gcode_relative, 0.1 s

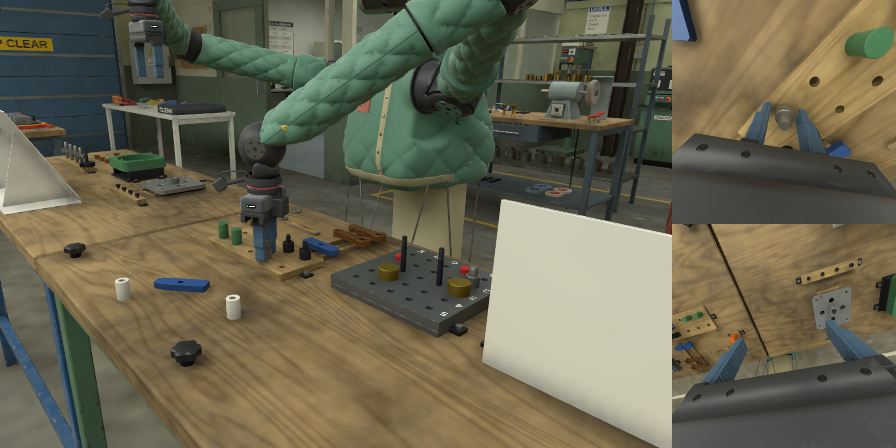R 737 -229 363, 0 0 -100, 0 -100 0, 110. L 735 297 33, 0 0 -100, -84 -55 0, 36. Base. Camera 1212 1075 382, -61 -73 -31, -77 64 1

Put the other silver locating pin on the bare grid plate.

T2 G91 G1 X0.0 Y0.0 Z0.0 A0.0 B0.0 C0.0 S0.0
